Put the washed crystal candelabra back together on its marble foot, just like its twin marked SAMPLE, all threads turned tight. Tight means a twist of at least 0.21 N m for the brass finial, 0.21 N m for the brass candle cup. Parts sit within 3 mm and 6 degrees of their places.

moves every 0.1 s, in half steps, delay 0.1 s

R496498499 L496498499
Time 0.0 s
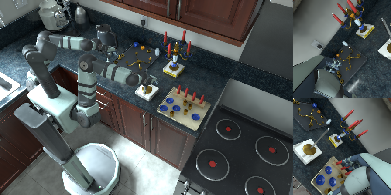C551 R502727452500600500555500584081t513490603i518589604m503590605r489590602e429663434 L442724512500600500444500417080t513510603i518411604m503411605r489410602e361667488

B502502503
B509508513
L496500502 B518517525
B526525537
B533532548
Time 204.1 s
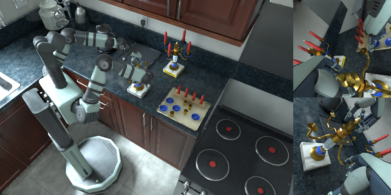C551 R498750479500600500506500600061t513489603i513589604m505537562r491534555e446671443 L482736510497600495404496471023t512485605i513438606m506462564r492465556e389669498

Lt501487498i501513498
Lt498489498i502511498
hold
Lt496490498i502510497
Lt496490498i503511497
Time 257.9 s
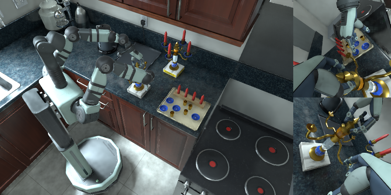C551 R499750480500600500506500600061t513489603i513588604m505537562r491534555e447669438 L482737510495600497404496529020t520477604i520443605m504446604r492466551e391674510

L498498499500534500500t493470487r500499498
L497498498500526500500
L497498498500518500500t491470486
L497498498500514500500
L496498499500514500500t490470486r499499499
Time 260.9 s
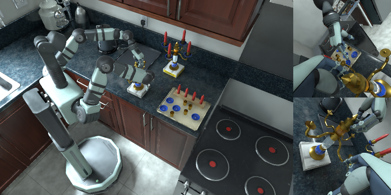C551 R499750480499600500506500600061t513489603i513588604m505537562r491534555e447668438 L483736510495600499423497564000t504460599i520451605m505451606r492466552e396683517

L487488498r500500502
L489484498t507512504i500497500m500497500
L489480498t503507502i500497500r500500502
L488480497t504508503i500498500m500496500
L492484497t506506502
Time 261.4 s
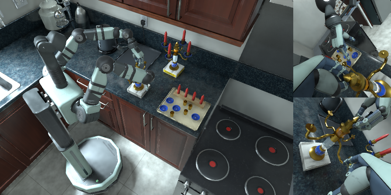C551 R499750480499600500506500600061t513489603i513588604m505537562r491534555e447668438 L483733510495600499423496564009t507470603i520448605m505448606r492466554e395682517

Lt507505501
L498500499t506502501
Lt501499500
Lt499497500
hold
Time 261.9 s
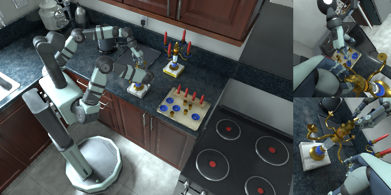C551 R499750480499600500506500600061t513489603i513588604m505537562r491534555e447669438 L482731510494600499423496564016t514476605i520448605m505447605r492466555e395682517

Lt499497499
L496496499t499498499
L498494499t499498499
L498488499t499498499
L496484499
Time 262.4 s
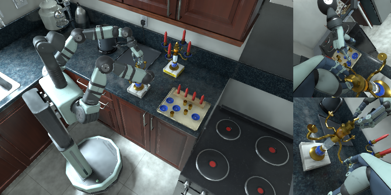C551 R499750480500600500506500600061t513489603i513588604m505537562r491534555e447669437 L482730510494600499423496564013t513474604i520448605m505447605r492466555e395682517

L496480499
L496480499t500501500
L496482499
L496480499
L496480499
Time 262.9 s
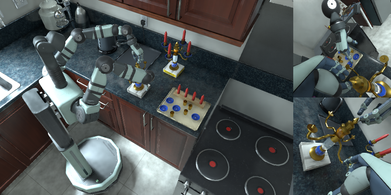C551 R499750480500600500506500600061t513489603i513588604m505537562r491534555e447669438 L482726510494600500423496564013t512473604i520448605m505447605r492466555e395682517

L496480499
L496482499
L497484498
L497486498
L496490499
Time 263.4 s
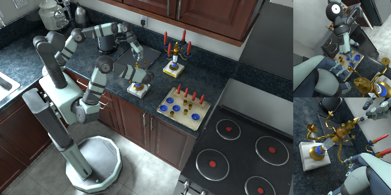C551 R499750480500600500506500600061t513489603i513588604m505537562r491534555e447669438 L482721510494600500423496564013t512474604i520448605m505447605r492466555e395682516

hold
hold
hold
R498494499500496500500 L497500501500494500500t501504501i500496500m500496500
R501490498500490500500 L497500501500486500500t501508501i500492500m500493500
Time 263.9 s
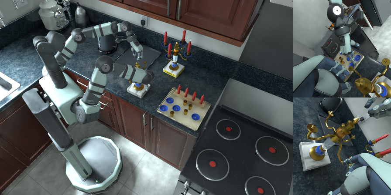C551 R499750480500600500505500600061t513489603i513588604m505537562r491534555e447669438 L482720510494600499423496563013t512474604i520448605m505447605r492466555e395682516

R505484496500482500500 L498500499501476498500t500510500i500490500m500490500
R509478494500476500500 L497500501502468497500t500511500i500489500m500489500
R510476492501474498500 L496500499502462497500t500511500i500489500m500489500
R507480493501476498500 L494500501501460498500t500510500i500490500m500491500
R502486497500482500500 L496500502501462498500i500494500
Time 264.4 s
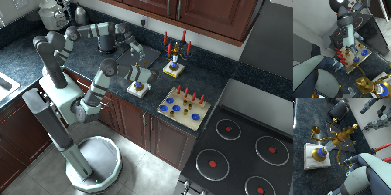C551 R502746478500600500487500599061t513489603i513588604m505537562r491534555e453670434 L482720510496600499409497541044t513488605i520432605m505432605r492466555e390675512

R501490498500490500500 L498502503501462498500
R499494502500496500500 L498502503501462498500
L497500501502462497500
L496500499502462497500
L496500499501462498500
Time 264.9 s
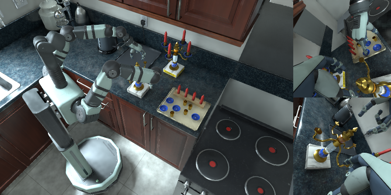C551 R502744478500600500480500598061t513489603i513588604m505537562r491534555e456671432 L483721511498600499400498506052t512493605i520428605m505428605r492466555e387669504

L497502501501462498500
L499500502502462497500
L496502502501464498500
L496500502501468498500
L497500501501476498500e507504490
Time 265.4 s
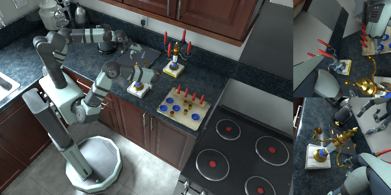C551 R502744478500600500480500598061t513489603i513588604m505537562r491534555e456671432 L483722511499600500404499472052t512493605i520428605m505428605r492466555e386667495

L496500499501486498500
L494500501500494500500
hold
hold
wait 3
R496498499
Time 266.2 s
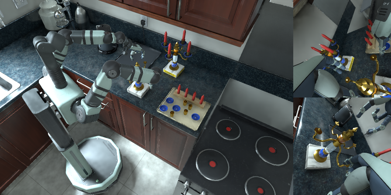C551 R502744478500600500480500598061t513489603i513588604m505537562r491534555e456671432 L483722511500600500407500463052t512493605i520428605m505428605r492466555e386667493

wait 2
L496502499t500497500i500502500m500502500
L496508499t500494500i500505500m500505500
L495516497m500505500
L493524496t500495500i500505500m500505500e505504511
L493528496i500502500m500502500e505506518
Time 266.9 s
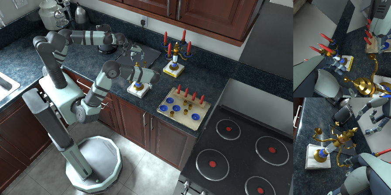C551 R502744478500600500480500598061t513489603i513588604m505537562r491534555e456671432 L483725511500600500407500463043t512488605i520433605m505433605r492466555e387667493

L493528496t501486497i500507499m500507498r500500499e506506513
L492528497t500499500i500502500m500501500r500500501e506506509
L493526496t501492499i500505499m500505499r500500499e507506512
R496498499 L495522497t500506501i500498500m500498501r500500501e507506514
L494518498e508506513
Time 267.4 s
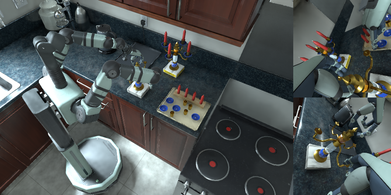C551 R502744478500600500480500598061t513489603i513588604m505537562r491534555e456671432 L482732509500600500407500463028t513480604i520439605m505438604r492466555e387668496

L494514501e506506509
L496512499e508506506
L498510499e507506504
L496508499
L496506499
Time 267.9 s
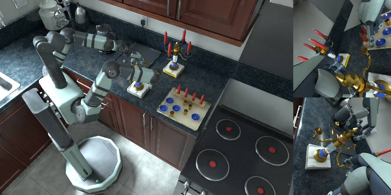C551 R502744478500600500480500598061t513489603i513588604m505537562r491534555e456671432 L482736509500600500407500463037t513485604i520436605m505436605r492466556e388669498

hold
L497502501
hold
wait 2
L496498499
hold
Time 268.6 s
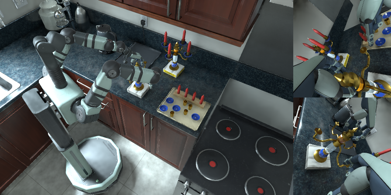C551 R502744478500600500480500598061t513489603i513588604m505537562r491534555e456671432 L482737509500600500407500463037t513485604i520436605m505436605r492466556e388669498

R496504502
R495510504
R494518506
R494522508
R494522508
R497518508
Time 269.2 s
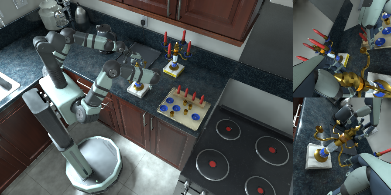C551 R502748479500600500480500598061t513489603i513588604m505537562r491534555e456672434 L481737509500600500407500463037t513485604i520436605m505436605r492466556e388669498

R498510506
R498502503
R496498502
hold
R497498501
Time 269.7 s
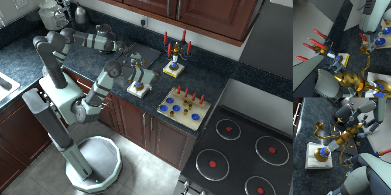C551 R502750481500600500480500598061t513489603i513588604m505537562r491534555e457673435 L482737509500600500407500463037t513485604i520436605m505436605r492466556e388669498

hold
L497496501t500502500i500498500m500498500
R492498494 L497490501t500504500i500496500m500496500
R489494488 L496478499
R487480484 L496460499
R488466485 L494444501
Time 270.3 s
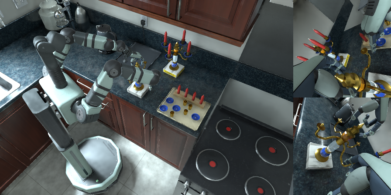C551 R501750480500600500480500598061t513489603i513588604m505537562r491534555e456672435 L482735509500600500407500463043t513488604i520433605m505433605r492466556e388669497

R496466485500506500500 L487442508500502500500
R507476483500516500500 L477452521500506500500
R518496481500526500500 L459478540500512500500
R524512482500534500500 L446508555500518500500
R524524485498538499500 L445538557500520500500
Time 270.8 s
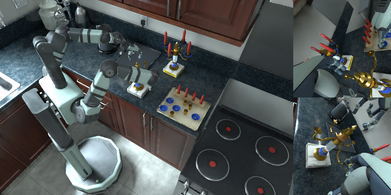C551 R503744475500600500491500600061t513489603i513588604m505537562r491534555e453669431 L477723513500600500405500468045t513489604i520432605m505432605r492466556e381665499

R522530486498538499500 L453558545500518500500
R519536486500538500500 L467554531500514500500
R517538485500538500500 L479534517500508500500
R517538485501538498500 L489514505
R516538487501538498500
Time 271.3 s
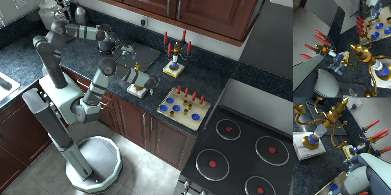C551 R509753472499600500525500597061t513489603i513588604m505537562r491534555e451669435 L467735524500600500402500481045t513489604i520432605m505432605r492466556e374665510

R516540487498538499500
R515540488498538499500
R515538488500538500500
R517538489500538500500 L497500501
R515538488500538500500
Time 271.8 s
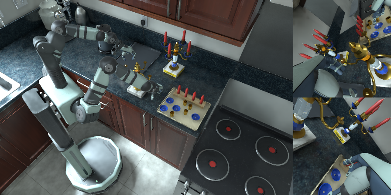C551 R514764468500600500557500582061t513489603i513588604m505537562r491534555e451672440 L467735524500600500402500481045t513489604i520432605m505432605r492466556e374665511

R515538488498536499500e500526536
R516538487499538497500e502528537
R516540487501538498500e504528534
R515538488500538500500e506528531
R517538489500538500500
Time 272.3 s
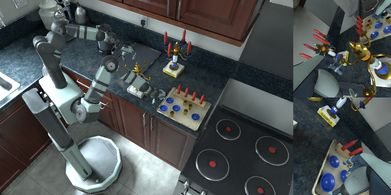C551 R519775465500600500582500557061t513489603i513588604m505537562r491534555e451678448 L467735524500600500402500481045t513489604i520432605m505432605r492466556e374665511

R517534489498536499500
R512532489498530499500e511522517
R507522493501522498500e512512503
R504512493501514498500e512506496
R501506496e507504497
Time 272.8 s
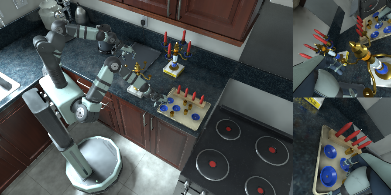C551 R523783463500600500595500531061t513489603i513588604m505537562r491534555e453683453 L467735525500600500402500481045t513489604i520432605m505432605r492466556e374665511

R498500499500502500500
hold
hold
hold
hold
L498498499
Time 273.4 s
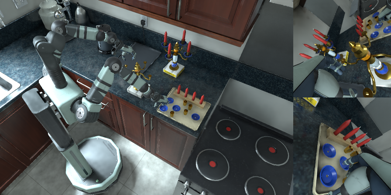C551 R524784462500600500596500529061t513489603i513588604m505537562r491534555e454683452 L467735524500600500402500481045t513489604i520432605m505432605r492466556e374665511

hold
hold
L498500499
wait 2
Rm500500501
Ri502501500m500500510
Ri504501500m499512529
Ri506500500m499531539
Rm500548530
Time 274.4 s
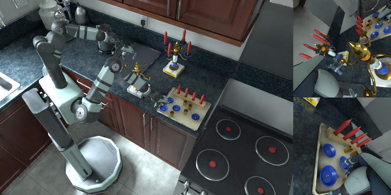C551 R524784462500600500596500529062t513489603i515589604m505538575r491534555e454683452 L467735524500600500402500481045t513489604i520432605m505432605r492466556e375665511

Ri503500500m501536514
Rm501523502
Rm501511499
hold
R500502500t500503501i500493501m500496500
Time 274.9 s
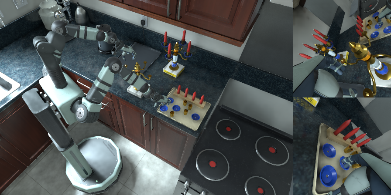C551 R524784462500600500596500529081t513489603i520589604m505587606r491534555e454683452 L467735524500600500402500481045t513489604i520432605m505432605r492466556e374665511

R504510501t500507501i500492501m500495500
R511520505t500510501i500493501m500495500
R516528508t500504500i500496500m500495500
R514532507t500503500m500495500
R508534503t500504501i500497500m500497500
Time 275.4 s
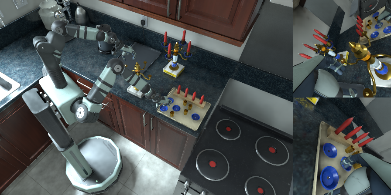C551 R526788464500600500596500529071t513498604i520580605m505583605r491534555e457687453 L467735524500600500402500481045t513489604i520432605m505432605r492466556e375665511

R501532498t500502500i500501500
R498526499i500501500m500499500
R497520501
R497514501
R497508501
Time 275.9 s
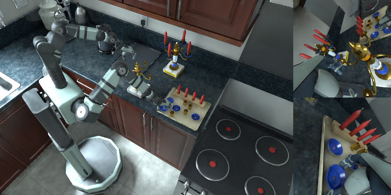C551 R527796464500600500596500529067t513500605i520579605m505579605r491534555e461693454 L467735524500600500402500481045t513489604i520432605m505432605r492466556e374665511

hold
hold
R497498498t500502500i500498500m500498500
R497496498t500505500i500495500m500495500
Rt500505500i500495500
Rt500505500i500495500m500495500
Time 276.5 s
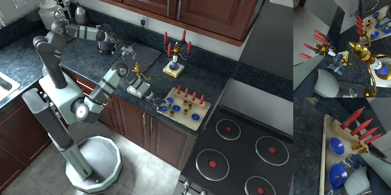C551 R527797464500600500596500529063t513502604i520577605m505577605r491534555e461693455 L467735524500600500402500481045t513489604i520432605m505432605r492466556e374665511

Rt500505500i500495500m500495500
Rt500505500i500495500m500495500
Rt500505500i500495500m500495500
Rt499500500i500499500m500495500
Rt500501500m501500500
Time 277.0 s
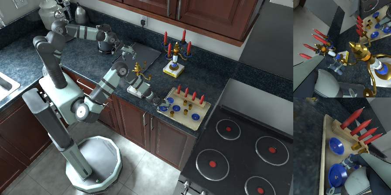C551 R527797464500600500596500529049t513508604i520570605m505570605r491534555e461693454 L467735524500600500402500481045t513489604i520432605m505432605r492466556e374665511

Rt500506500i500498500m500499500r500500499
Rt500508500i500497500r500500497
Rm500497500
Ri499496500
Ri499496500m500495499r500500498
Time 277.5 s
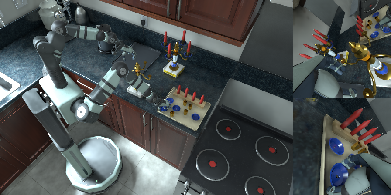C551 R527797464500600500596500529046t513511605i520569605m505569605r491534553e461693454 L467735524500600500402500481045t513489604i520432605m505432605r492466556e374665511

hold
Rt501505500i500497500r500501498
hold
hold
R497494501 L490506508
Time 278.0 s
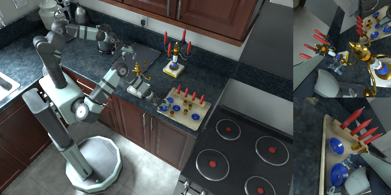C551 R527797464500600500596500529045t513510605i520568605m505568605r491535550e461693454 L467735524500600500402500481045t513489604i520432605m505432605r492466556e374665511

R497488501 L482516517500496500500
R497480501 L469532532500492500500
R496474502 L460544545500488500500
R495460511500494500500 L453552553500486500500
R493448524500488500500 L452552554500486500500
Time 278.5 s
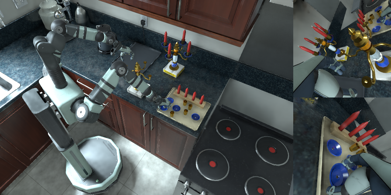C551 R527794464500600500596500529045t513510605i520568605m505568605r491535550e460691454 L462742531500600500403500476045t513489604i520432605m505432605r492466556e372665514

R491436549500476500500 L455548549500486500500
R487432570500466500500 L461542541500488500500
R486428579500462500500 L471530529500492500500
R484428581500460500500 L483518515
R486430579500460500500t499506500m500497500 L491506506502498501500
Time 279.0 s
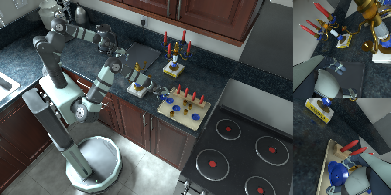C551 R525778478500600500587500550045t513510605i520568605m505568605r491535550e453683452 L452753543500600500406500466045t513489604i520432605m505432605r492466556e369668521

R486430579500462500500
R486430579502462501500 L499498497
R484428581502460501500
R486428579502460501500
R484430578500462500500
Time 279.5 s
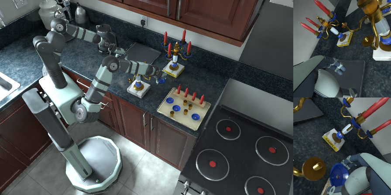C551 R521759500500600500563500578045t512510605i520568605m505568605r491535550e452680450 L451754544500600500406500465045t513489604i520432605m505432605r492466556e369668521

R478434577500462500500
R469438575502460501500
R453448567503460499500
R437456559503462499500
R425466551500464500500
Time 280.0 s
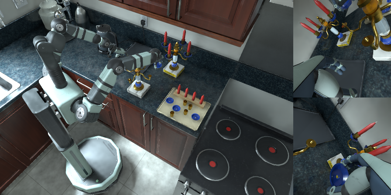C551 R514743520500600500532500595045t512510605i520568605m505568605r491535550e457684450 L452755544499600500406500465045t513489604i520432605m505432605r492466556e369668521

R426474542500468500500
R442482529500476500500
R464488517502486501500t501506499
R484496506502492501500
R493500500
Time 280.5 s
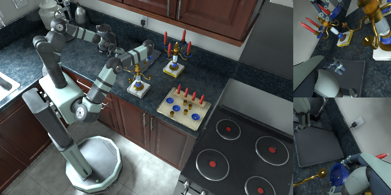C551 R499737531500600500507500600045t513510605i520568605m505568605r491535550e456685452 L451754544500600500406500465045t513489604i520432605m505432605r492466556e369668521

hold
hold
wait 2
R499498494
hold
hold
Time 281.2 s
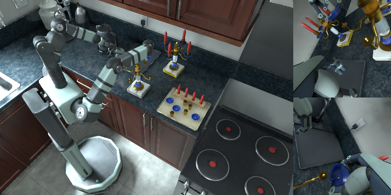C551 R498737531499600500505500600045t513511604i520568605m505568605r491535550e456685452 L451754544500600500406500465045t513489604i520432605m505432605r492466556e369668521

hold
R493508500498500496500
R487518501496500492500
R481526504494500491500
R478528504495500489500
